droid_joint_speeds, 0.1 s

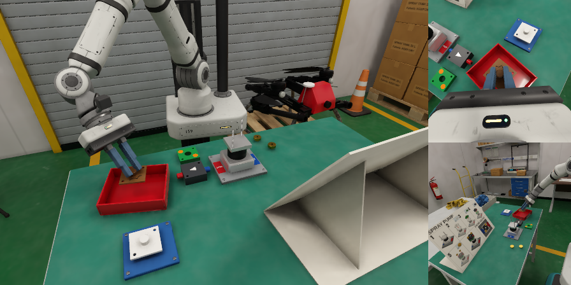R joints 35 27 104 52 54 66, 588 -198 77, 47 45 -76, 70 -71 1, 16. Torso joints 399. Camera 1066 -76 445, -82 13 -55, 17 99 -3

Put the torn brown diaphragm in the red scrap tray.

[0.00, 0.12, 0.09, 0.13, -0.13, -0.21, 0.92, 0.000]
